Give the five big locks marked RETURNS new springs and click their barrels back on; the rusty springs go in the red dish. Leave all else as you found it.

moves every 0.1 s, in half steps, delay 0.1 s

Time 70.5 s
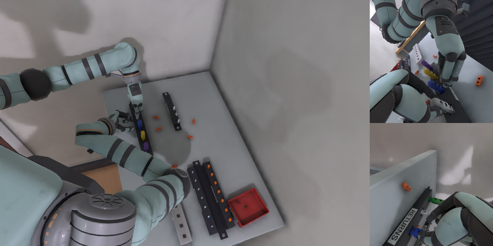C558 R468703372572567517478500597010t513523604i513556605m506536562e506675306 L472700384501600498458502591003t511472604i514451605m506462553e401655372

hold
hold
hold
hold
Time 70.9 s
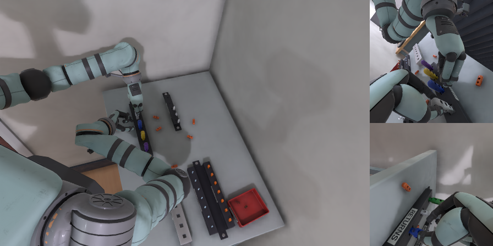C558 R468703372572567517478500597010t513523604i513556605m506536562e506675306 L472700384501600498458502591003t512472604i513451605m506463553e401655372

L498504496500496500500
L498508496500494500500
L498512496
L496516497
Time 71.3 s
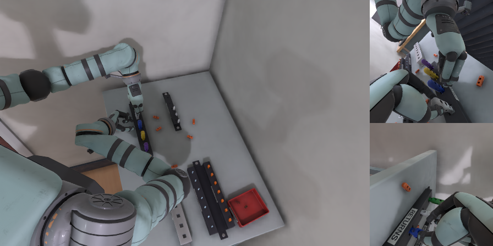C558 R468703371572567517478500597010t513523604i513556605m506536562e506675306 L472701384501600498456502590003t513472604i513451605m506463553e401656372

L497516499
L497516499
hold
Lt504471486
